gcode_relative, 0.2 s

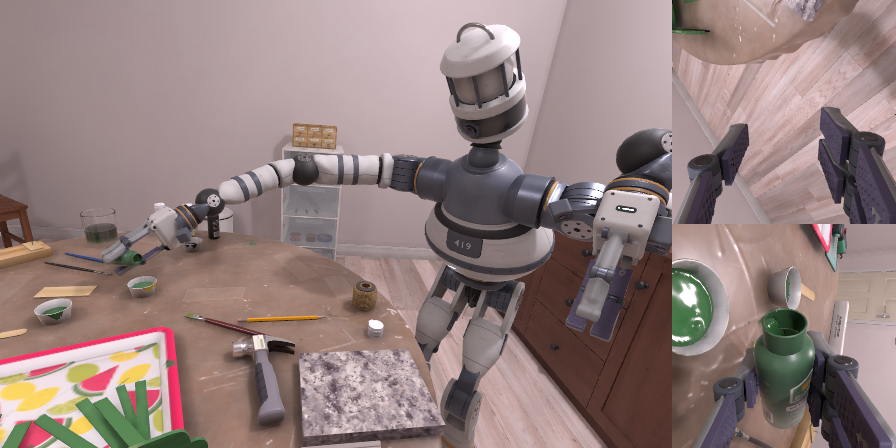R 735 -465 68, 91 -2 -42, 42 -6 90, 30. L 436 293 203, 64 1 -77, -76 6 -64, 55. Camera 903 301 413, -70 -63 -33, -69 72 7

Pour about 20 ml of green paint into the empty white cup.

T1 G91 G1 X-2.0 Y-0.3 Z-1.3 A5.7 B0.3 C-2.6 S0.0
